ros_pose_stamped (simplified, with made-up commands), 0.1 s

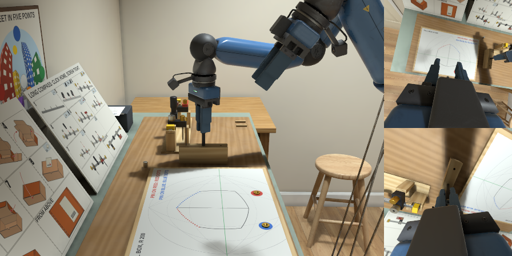R 571 -51 118, 0 1 -100, -50 87 1, 12. L 458 257 320, 59 0 -81, 0 -100 0, 40. Base. Camera 574 1010 475, 3 -95 -32, -100 -3 -1
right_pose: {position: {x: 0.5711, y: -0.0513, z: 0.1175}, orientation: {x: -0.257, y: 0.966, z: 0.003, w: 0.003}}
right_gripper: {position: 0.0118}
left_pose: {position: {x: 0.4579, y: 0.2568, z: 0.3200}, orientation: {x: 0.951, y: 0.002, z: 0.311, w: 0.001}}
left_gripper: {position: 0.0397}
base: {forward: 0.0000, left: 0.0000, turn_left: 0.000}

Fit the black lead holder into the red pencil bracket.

right_pose: {position: {x: 0.5716, y: -0.0517, z: 0.1515}, orientation: {x: -0.257, y: 0.966, z: 0.003, w: 0.002}}
right_gripper: {position: 0.0000}
left_pose: {position: {x: 0.4577, y: 0.2568, z: 0.3201}, orientation: {x: 0.950, y: 0.002, z: 0.311, w: 0.001}}
base: {forward: 0.0002, left: 0.0000, turn_left: 0.000}
